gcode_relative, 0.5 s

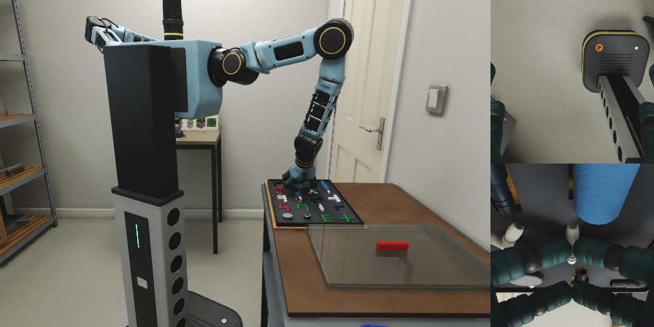R 243 -378 29, 42 26 -87, -52 85 0, 0, tips 19 -8 109, 19 8 110, -19 7 109, -19 -7 109. L 368 299 294, 0 0 -100, 0 -100 0, 112, tips 19 66 131, 19 -66 131, -19 -66 131, -19 66 131. Base. Camera -752 -724 430, 83 47 -29, 50 -87 1

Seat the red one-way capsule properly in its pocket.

T1 G91 G1 X-0.7 Y0.3 Z15.7 A0.0 B0.0 C0.0 S13.1
T1 M100 (thumb) 0.0 -4.6 -0.1
T1 M100 (index) 0.0 4.6 -1.0
T1 M100 (middle) 0.0 6.4 0.2
T1 M100 (ring) 0.0 -5.5 0.2
